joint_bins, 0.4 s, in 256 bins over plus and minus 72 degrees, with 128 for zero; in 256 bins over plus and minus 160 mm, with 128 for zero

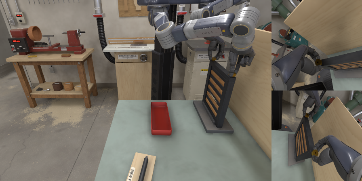R joints 24 81 -60 40 98 -105 -91, 578 -176 313, 0 1 -100, -34 94 1, 19, tips 15 28 124, 24 61 126, 6 63 126, -10 42 56, -22 42 51. L joints -21 108 -114 74 105 -109 163, 392 -55 312, 0 0 -100, -25 -97 0, 19, tips 14 -28 124, 24 -63 125, 6 -62 125, -10 -42 56, -22 -42 51. Torso joints 692. Base. Camera 944 -838 578, -78 42 -47, 48 87 -3

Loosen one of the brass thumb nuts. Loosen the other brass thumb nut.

140 121 130 150 124 143 159 64 128 111 133 129 139 131 128 138 131 128 127 128 128 128 128 131 133 128 143 117 137 111 64 125 145 132 129 119 130 128 120 130 128 129 128 128 128 128 128 128 128 128
